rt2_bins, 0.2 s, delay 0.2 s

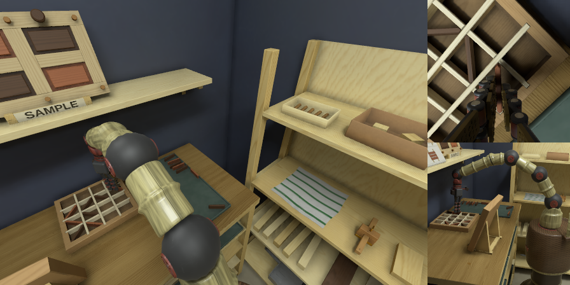R 729 -214 67, 5 2 -100, 41 -91 0, 7. Base. Camera 21 112 771, 38 -71 -59, -88 -48 0

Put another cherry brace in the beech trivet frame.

0 129 129 125 127 128 129 254 128 128 128
